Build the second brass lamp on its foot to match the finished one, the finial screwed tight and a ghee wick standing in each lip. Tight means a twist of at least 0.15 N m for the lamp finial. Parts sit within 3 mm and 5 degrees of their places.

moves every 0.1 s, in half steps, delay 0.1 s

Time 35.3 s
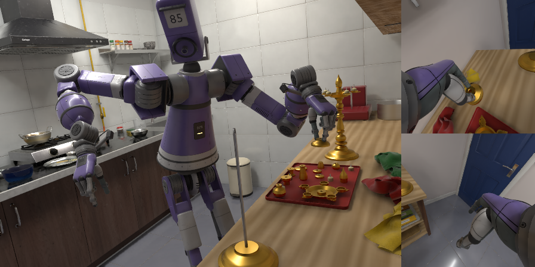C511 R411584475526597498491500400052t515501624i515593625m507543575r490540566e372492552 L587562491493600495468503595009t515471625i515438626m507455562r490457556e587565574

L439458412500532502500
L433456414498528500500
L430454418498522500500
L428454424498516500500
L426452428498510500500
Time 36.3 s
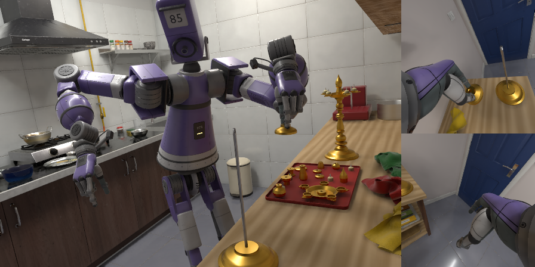C511 R411584475526597498491500400052t515501624i515593625m507543575r490540566e372492552 L549538451492600498501502600009t515471625i515438626m507455562r490457556e576538533

L416448447498508502500e445436450
L414448447498508500500e435438452
L421452452498508500500e443430462
L441466464498506500500e463438477
L465476477e480452489
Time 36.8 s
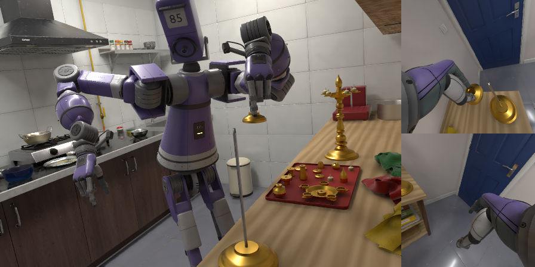C511 R410584475526597498491500400052t515501624i515593625m507543575r490540566e372492552 L526525437492600498509502600009t515471625i515438626m507455562r490457556e561516520

L484486488500502502500e492470496
L494490494e500482500
L498498498e504494502
L500498500498500500500e502498502
Le502500502
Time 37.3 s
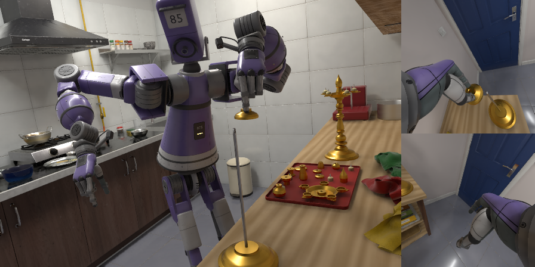C511 R411584475526597498491500400052t515501624i515593625m507543575r490540566e372492552 L524523435491600498510503599009t515471625i515438626m507455562r490457556e560511519

hold
L500500500
hold
hold
hold
L486502502e498494500
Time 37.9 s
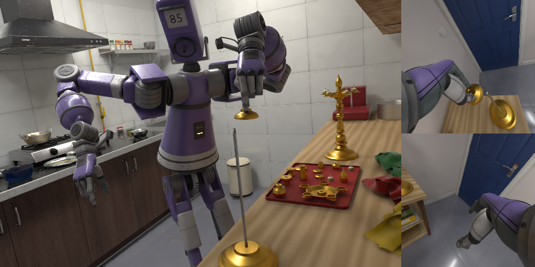C511 R411584475526597498491500400052t515501624i515593625m507543575r490540566e372492552 L524524435491600498510503599009t515471625i515438626m507455562r490457556e560511520

L470506501e496488500
L460510503e494484498
L460516503e494488496
L474518501e500492500
L492520500e506500502
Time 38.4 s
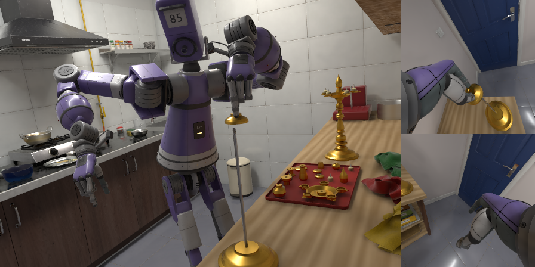C511 R411584475526597498491500400052t515501624i515593625m507543575r490540566e372492552 L516527436491600498510503599009t515471625i515438626m507455562r490457556e559509519

L500518500e508500502
L502518500e508502502
L500510500e506498502
hold
L500498500
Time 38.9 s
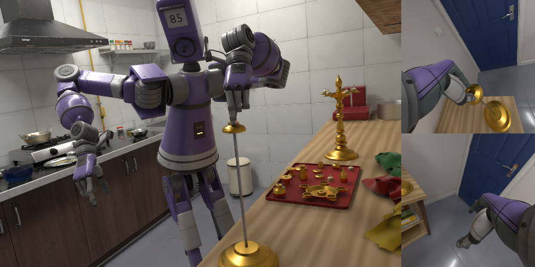C511 R411584475526597498491500400052t515501624i515593625m507543575r490540566e372492552 L515531436491600498510503599009t515471625i515438626m507455562r490457556e561509520

hold
hold
hold
L500514500
L500532500
L502562500502500508500
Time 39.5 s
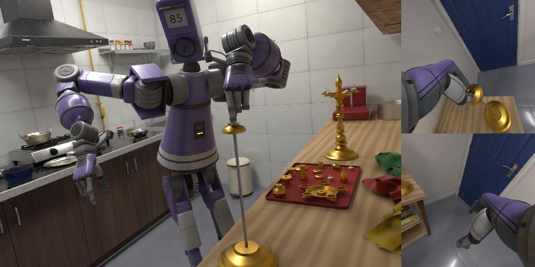C511 R411584475526597498491500400052t515501624i515593625m507543575r490540566e372492552 L515533436491600498510503599009t515471625i515438626m507455562r490457556e562511520

L504580498501500518500
L504598498501500520500
L504600498501500518500
L502604500502500512500
L500608500e504558514
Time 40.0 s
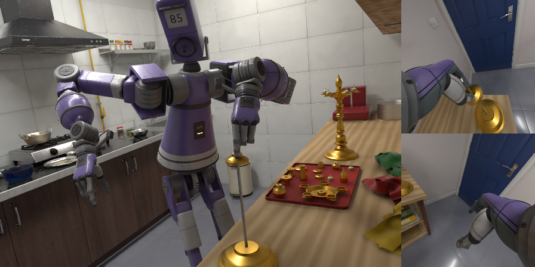C511 R411584475526597498491500400052t515501624i515593625m507543575r490540566e372492552 L516553436479598499510503599009t514471625i515439626m507455562r490457556e566525523

L500608500e498550512
L500606500e492550512
L500606500e488550512
L500606500
L500604500
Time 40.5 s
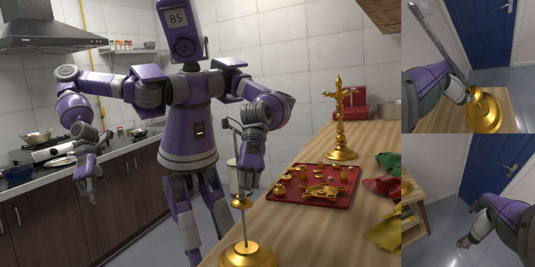C511 R411584475526597498491500400052t515501624i515593625m507543575r490540566e372492552 L515585436476597500510503599009t513471625i515439626m507455562r490457556e563542527

L500596500
L500580500
L500562500
L500544500
L500530500t505471489i506529487
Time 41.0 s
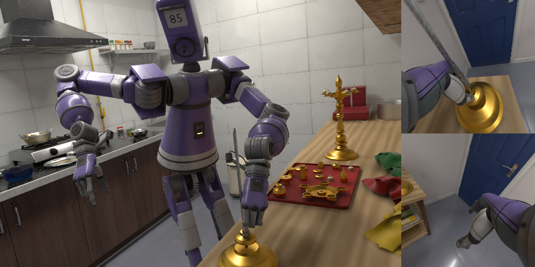C511 R411584475526597498491500400052t515501624i515593625m507543575r490540566e372492552 L515606436476597500510503599009t513471624i515439626m507455562r490457556e557551529

L500516500t502490498i502510497
Lt500501500i500499500
Lt499501500i500499500
Lt499501500i500498500
Lt499501499i499498499
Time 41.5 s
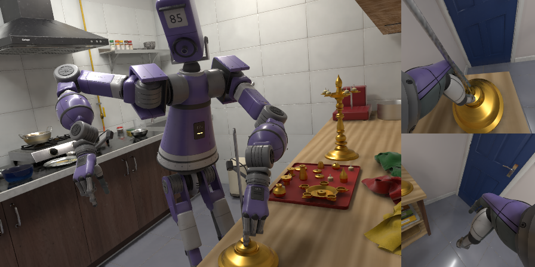C511 R411584475526597498491500400052t515501624i515593625m507543575r490540566e372492552 L515609436476597500510503599013t514474625i515436626m507455562r490457556e557552529

Lt500504499i500495499m500500502r500501502
Lt501509499i500490499r500501505
Lt501506500i500492500m500500505r500503506
Lt501502500m500500506r500502507
Li500499500m500500506r500501505
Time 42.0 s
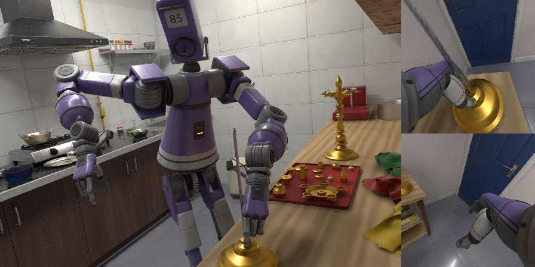C511 R411584475526597498491500400052t515501624i515593625m507543575r490540566e372492552 L515609436476597500510503599025t514481624i515427625m507455567r490460562e557552529

Lm500500506r500500504
Lm500501505
hold
hold
hold
Le490514506
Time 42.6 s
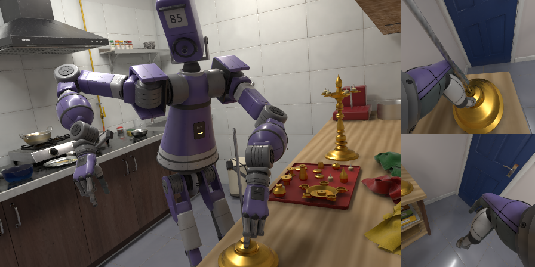C511 R411584475526597498491500400052t515501624i515593625m507543575r490540566e372492552 L515609436476597500510503599023t515480624i515427625m507456574r490460566e557552529

Le480528509
Le476532511
Le474530509
Le472528509
L498500500e470524507
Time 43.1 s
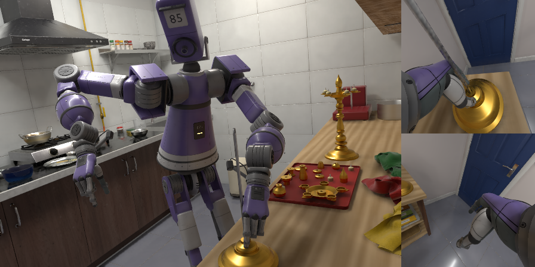C511 R411584475526597498491500400052t515501624i515593625m507543575r490540566e372492552 L515609436476597500510503599023t515480624i515427625m507456574r490460566e550559531

Le480514505
hold
hold
hold
L516494498
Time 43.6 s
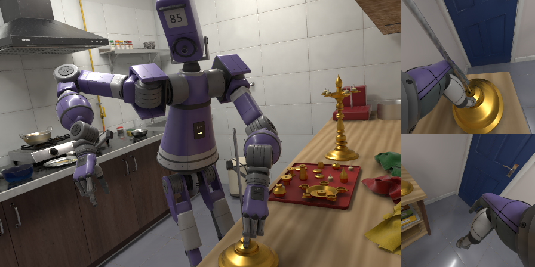C511 R411584475526597498491500400052t515501624i515593625m507543575r490540566e372492552 L515609436476597500510503599023t515480624i515427625m507456574r490460566e548561532

L534484497e534482497
L558468500e560470498
L572450506t500501500i500499500e570472508
L553424528500496504500e571488526
L528398551500492508500t500502500i500498500
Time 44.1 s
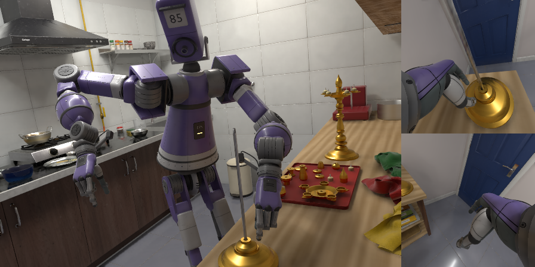C511 R411584475526597498491500400052t515501624i515593625m507543575r490540566e372492552 L528601436476597499509503600024t515480624i515426625m507456574r490460566e562556534

L510382564502490510500i500499500
L504382566502490512500t501502500i500498500
L502384562502492510500
L504382564502492510500t500502500i500498500
L502380566502492510500
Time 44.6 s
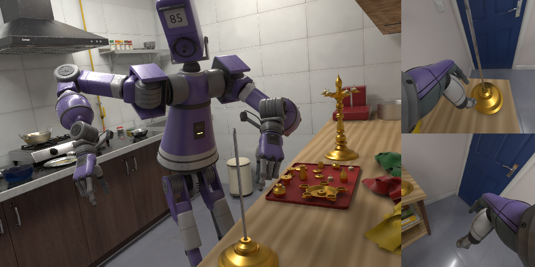C511 R411584475526597498491500400052t515501624i515593625m507543575r490540566e372492552 L530571452469595496501504600027t515482624i515424625m507456574r490460566e576554542

L502384566502492510500t500503500i500498500
L504382568502490510500t500502500e534460505
L508388570502490510500t500503500i500497500
L514392580502490512500i500498500
L521402589502490512500t500503500i500498500
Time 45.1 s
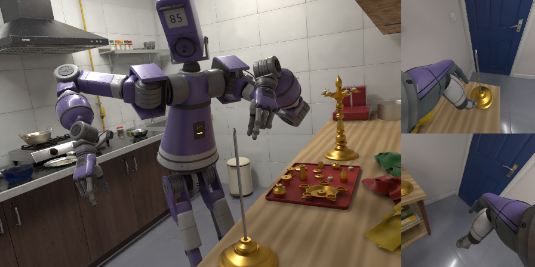C511 R411584475526597498491500400052t515501624i515593625m507543575r490540566e372492552 L531544468462592493492504600031t515485624i515422625m507456574r490460566e583547544

L531424599502492512500i500498500
L541442609502498508500t500502500i500498500
L553474614502510500500t500502500i500497500e561482588
L559498614502522492500t500502500e563486612
L565524612502528490500t500503500i500497500
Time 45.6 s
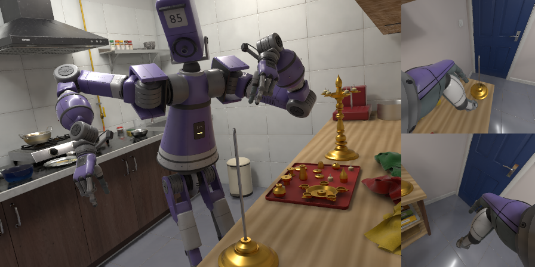C511 R411584475526597498491500400052t515501624i515593625m507543575r490540566e372492552 L540526495456589492489504599036t515488624i515418625m507456574r490460566e595541557

L565544606500528490500
L565560598500526490500t500503500i500497500
L563568592500524490500e495530648
L563574590502522490500t500503500i500498500e480530641
L561576588502522490500t500501500e464536627
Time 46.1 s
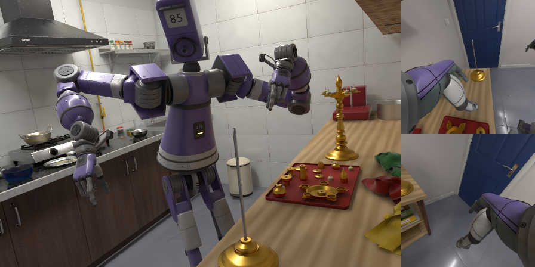C511 R411584475526597498491500400052t515501624i515593625m507543575r490540566e372492552 L558540524465594501514504599042t515492624i515414625m507456574r490460566e600548601

L559574586500524490500t500503500i500498500e451546603
L561576588500524490500t500501500e437556586
L561580590500518490500t500502500i500497500e428554580
L559580592500510490500i500498500e423536586
L559582592502494490500e415522595
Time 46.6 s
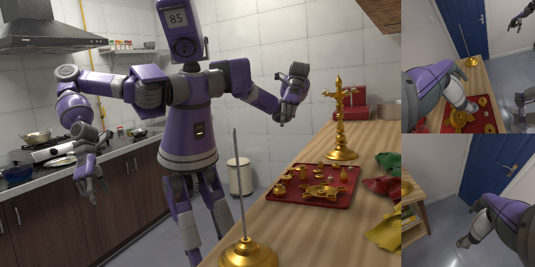C511 R411584475526597498491500400052t515501624i515593625m507543575r490540566e372492553 L573558545473596505531503595045t515494624i515412625m507456574r490460566e588559621

L559582594502478490500t500501500e401520591
L557582594502468490500
L557586596502464492500
L553584594502464492500
L553586596502464490500
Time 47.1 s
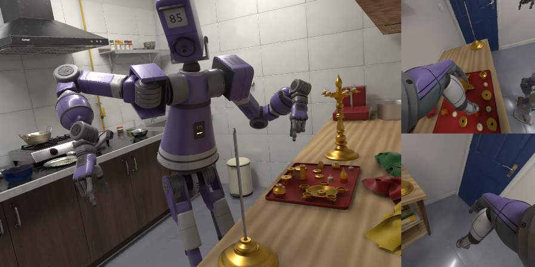C511 R411584475526597498491500400052t515501624i515593625m507543575r490540566e372492552 L588579568479598501513502599047t515495624i515411625m507456574r490460566e562566640

L553588598502464490500
L549586594502464492500
L545580587502466492500
L540572579502470492500
L528552559502478494500
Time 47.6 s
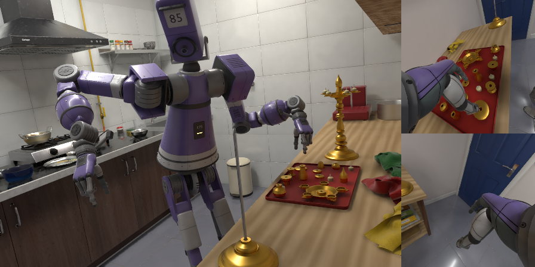C511 R411584475526597498491500400052t515501624i515593625m507543575r490540566e372492552 L602602593487599495480502598047t515495624i515411625m507456574r490460566e539571645

L519536541502484496500
L509520520
L504510510500496498500
L502504504
hold
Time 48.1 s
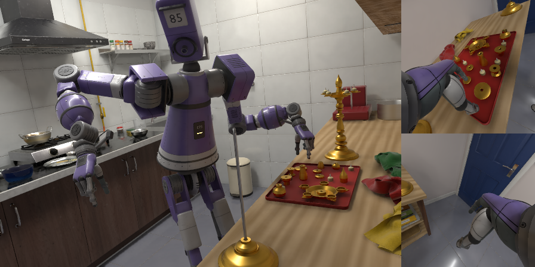C511 R411584475526597498491500400052t515501624i515593625m507543575r490540566e372492552 L606608601490599495470502595047t515495624i515411625m507456574r490460566e536571644

hold
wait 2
L494506492
L486514484
L479526477
L475534475
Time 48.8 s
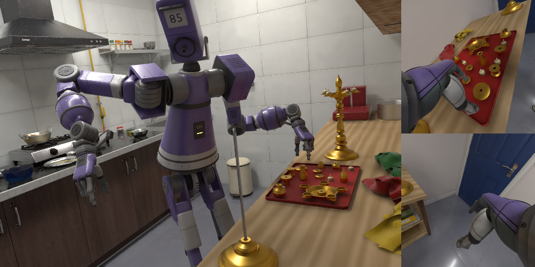C511 R411584475526597498491500400052t515501624i515593625m507543575r490540566e372492552 L604611598490599495470502595047t515495624i515411625m507456574r490460566e534573643

L483540481e481518481
L492544490t500497500i500503500e487516482
L498540496t500494500i500506500e492512486
L500530500
L498520500t500495500i500505500
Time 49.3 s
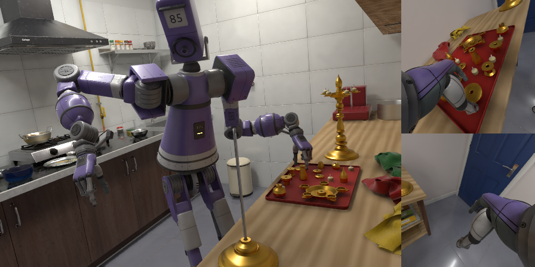C511 R411584475526597498491500400052t515501624i515593625m507543575r490540566e372492552 L601621595490599495470502595041t515492624i515415625m507456574r490460566e531576640

L500506500t500496500i500505500
Lt500495500i500505500
Li500505500
Li500500501
L500502500t500500501i500501500
L500502500500500500500t501486499i502514498m500500499r500500499
Lt502472495i503528493m500500497r500500497
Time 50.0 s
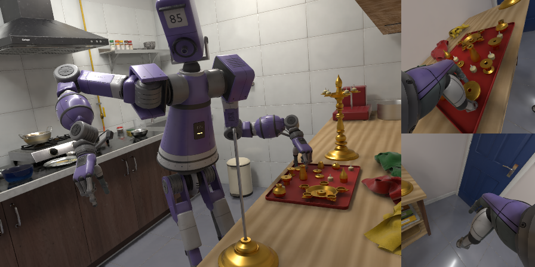C511 R411584475526597498491500400052t515501624i515593625m507543575r490540566e372492552 L601622595491599495470502595036t515489625i515420626m507456574r490460566e531576639

Lt503461490i504536489
Lm500500497r500500497
Lt503460489i504536489m500500497r500500497
Lt503461489i506536489m500500497
Lm500500497r500500497
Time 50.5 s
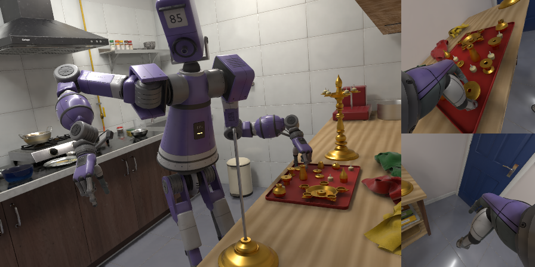C511 R411584475526597498491500400052t515501624i515593625m507543575r490540566e372492552 L601622595491599496470501595033t515487625i513423625m507456570r490460562e531576640

hold
Lm500500497r500499497
hold
L500500500
L500486500m500499497r500499498
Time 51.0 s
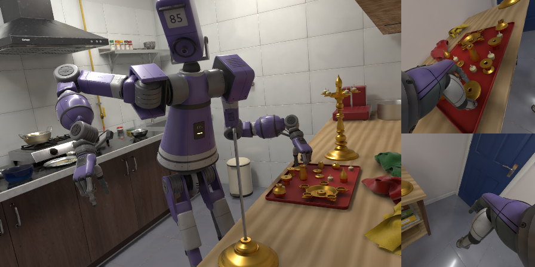C511 R411584475526597498491500400052t515501624i515593625m507543575r490540566e372492552 L601622595490599496470501595032t515486624i518422625m507456566r490459558e531576640

L502464498
L502434496
L498412488t506462489r500499499
L493404466500508500500
L488408440500518500500e548494503
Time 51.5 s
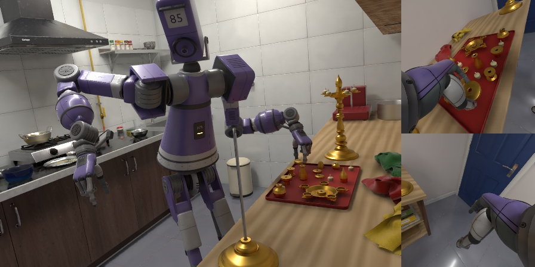C511 R411584475526597498491500400052t515501624i515593625m507543575r490540566e372492552 L601610594491599495470502595032t514486624i518422625m507455563r490458556e533573643

L484416423500520500500
L483422413500520502500
L481430409500522502500
L479440407498522500500t506462489
L475448401498522500500
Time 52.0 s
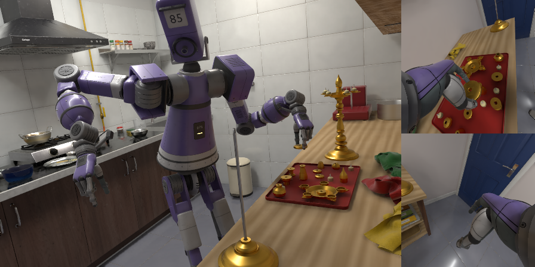C511 R411584475526597498491500400052t515501624i515593625m507543575r490540566e372492552 L597589575490599498487501599033t515486624i518422625m507455563r490457555e549572641

L473454395498522500500
L473456393500520500500
L471460395498520502500
L469460395498520502500e588478429
L469460397498520500500e581476418
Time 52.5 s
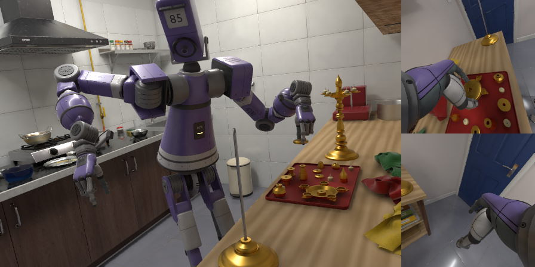C511 R411584475526597498491500400052t515501624i515593625m507543575r490540566e372492552 L589577548490599500507501600033t517486625i518422625m507455563r490457555e574567629

L465458395498518500500e577472408
L461458397498516500500e563476400
L459460399498514500500e545484389
L455456397496510500500e530490377
L449456398
